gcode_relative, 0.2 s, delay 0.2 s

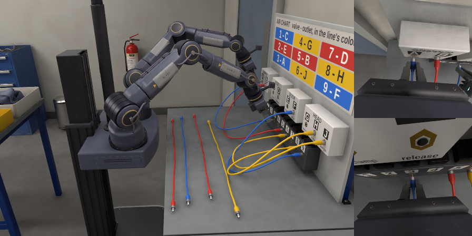R 693 9 83, 51 0 -86, 0 -100 0, 14. L 692 240 203, 50 0 -87, -1 -100 0, 14. Base. Camera 261 -1207 639, 1 92 -40, 100 -2 -3

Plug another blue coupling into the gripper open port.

T1 G91 G1 X4.1 Y-0.1 Z0.1 A0.0 B0.0 C0.0 S0.0
T2 G91 G1 X4.4 Y0.8 Z1.0 A0.0 B0.0 C0.0 S0.0
